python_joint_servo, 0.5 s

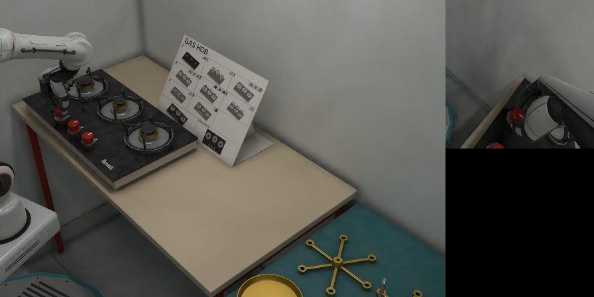R joints 1 -2 118 20 74 -119, 476 125 101, -1 -2 -100, 19 98 -2, 26, tips 21 44 176, 34 90 177, 8 91 177, -15 61 79, -31 59 72. Torso joints 367. Base. Camera -671 -1164 1187, 69 39 -61, 50 -87 0
arm.servo_j([0.015, -0.034, 2.066, 0.342, 1.297, -2.079])
arm.gripper.move(0.026)
arm.move_thumb(0.021, 0.044, 0.176)
arm.move_index(0.034, 0.090, 0.177)
arm.move_middle(0.008, 0.091, 0.177)
arm.move_ring(-0.015, 0.061, 0.079)
arm.move_little(-0.031, 0.059, 0.072)
torso.move(0.367)
base.move(0.000, 0.000, 0.000)

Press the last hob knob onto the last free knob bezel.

arm.servo_j([0.014, -0.020, 2.085, 0.367, 1.263, -2.092])
arm.gripper.move(0.011)
arm.move_thumb(0.024, 0.077, 0.164)
arm.move_index(0.031, 0.072, 0.172)
arm.move_middle(0.008, 0.074, 0.170)
arm.move_ring(-0.015, 0.062, 0.079)
arm.move_little(-0.030, 0.059, 0.072)
